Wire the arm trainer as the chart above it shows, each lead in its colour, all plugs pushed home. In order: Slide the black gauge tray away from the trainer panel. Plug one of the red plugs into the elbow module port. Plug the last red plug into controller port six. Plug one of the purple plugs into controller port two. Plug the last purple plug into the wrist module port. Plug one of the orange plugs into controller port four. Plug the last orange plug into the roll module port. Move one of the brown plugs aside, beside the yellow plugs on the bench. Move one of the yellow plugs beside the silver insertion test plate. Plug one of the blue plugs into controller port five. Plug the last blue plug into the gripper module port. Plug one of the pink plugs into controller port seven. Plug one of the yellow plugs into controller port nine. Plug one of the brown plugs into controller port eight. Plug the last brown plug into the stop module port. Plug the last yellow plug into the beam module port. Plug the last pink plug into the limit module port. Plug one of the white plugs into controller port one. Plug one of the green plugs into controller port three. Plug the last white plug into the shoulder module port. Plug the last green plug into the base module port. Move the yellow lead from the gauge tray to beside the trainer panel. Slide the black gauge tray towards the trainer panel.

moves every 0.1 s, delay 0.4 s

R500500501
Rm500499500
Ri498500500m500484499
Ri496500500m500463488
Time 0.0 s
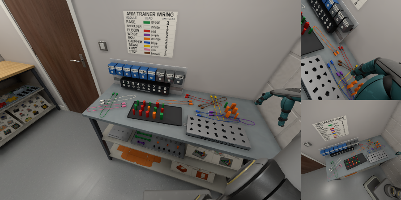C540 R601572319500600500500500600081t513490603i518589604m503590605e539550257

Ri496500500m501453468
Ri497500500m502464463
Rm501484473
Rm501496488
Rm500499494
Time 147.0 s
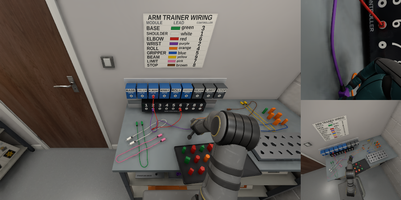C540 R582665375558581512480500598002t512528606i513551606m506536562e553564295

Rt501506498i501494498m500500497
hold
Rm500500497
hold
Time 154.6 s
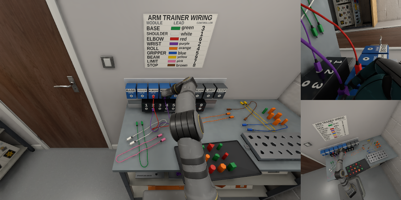C540 R525622404501582557400500501001t514530604i514549605m505537553e527573306

R502502509
R502502508
R503501507
hold
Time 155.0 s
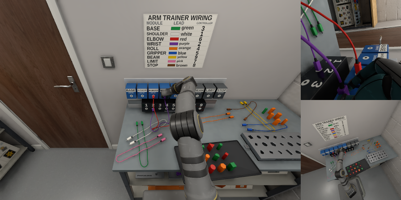C539 R525622406500582557400500500001t515530604i514549605m505537553e528575308

hold
R502502506
Rt499523490i504477489
hold
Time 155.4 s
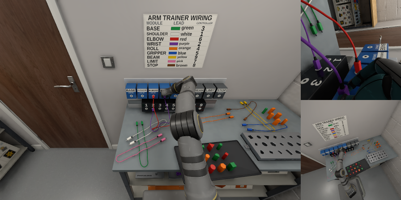C539 R525622406500582557400500500001t515530604i514549605m505537553e528575309

hold
R501501503
R501500499
R501500498
R501499497
hold
R501499499
R501499500t500520492i504478490
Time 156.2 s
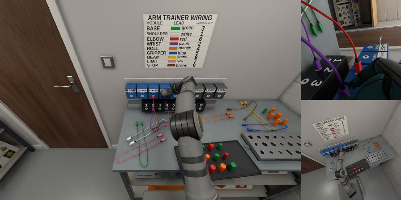C540 R525622405501582557400500501001t514530604i513549605m505537553e528575308

R501499501t500518493i504480491
Rt499516494i503482493
Rt498510497i502488496m500501499
R501499501t499513496i503486495
Rt499515494i503483493
Rt500518493i503481492
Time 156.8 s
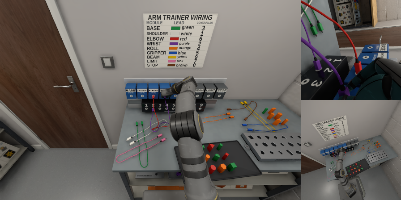C540 R525622405501582557400500501001t513530604i513549605m505537553e528574306

Rt500520492i503479491
Rt500510497i502489496
Rt500499500i501500500
Ri500501500
Rt500498500i500502500
Rt500498500i500502500
Rt500497500i500502500
Rt500494500i500506500m500500503
Ri499505500m500498506
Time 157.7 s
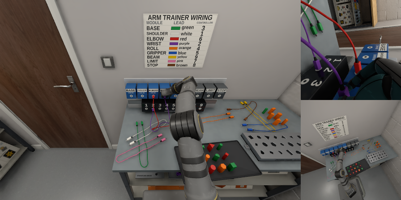C540 R525622405501582557400500501005t513528605i514552606m505538552e528574306

R500500500m500500506
Ri499501500m500500505
Rm500500502
Rm500500502
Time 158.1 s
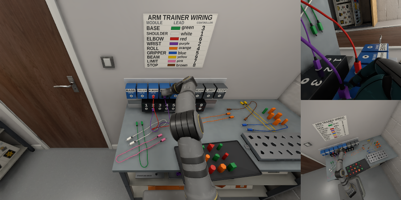C540 R525622405501582557400500501012t513523605i514557606m505538555e528574306

Rm500500502
hold
Rm500500502
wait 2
R502491495
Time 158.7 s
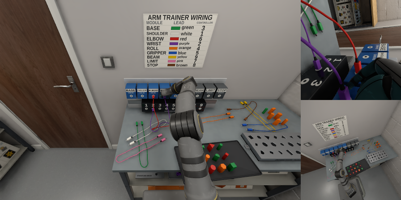C540 R525622405501582557400500501013t513521605i513558606m505537561e528574306

R505482491500502501500
R517475485500507501500
R531475482500514501500
R544484483500519501500
R549494487500522501500
R544503492500519501500
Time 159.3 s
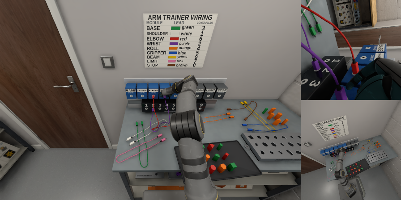C540 R526619403501582557400500502014t513521605i513558606m505537562e528573305

R535506496500515500500
R521505498500509500500
hold
R504500500500502500500
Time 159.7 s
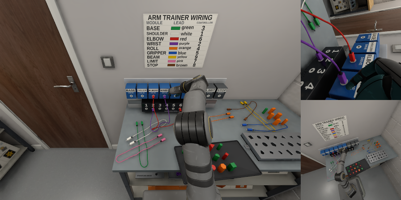C540 R541615398513582556403499525014t513521605i513558606m505537562e529565297

hold
hold
hold
R500500500 B500497500
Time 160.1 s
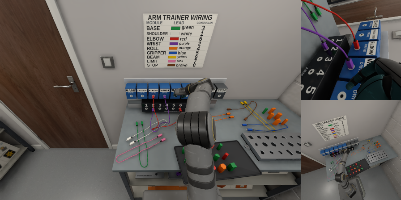C540 R547616397517582555405498532014t513521605i513558606m505537562e529564297

B500486500
B501471500
B501457500
B502446501
B502439501
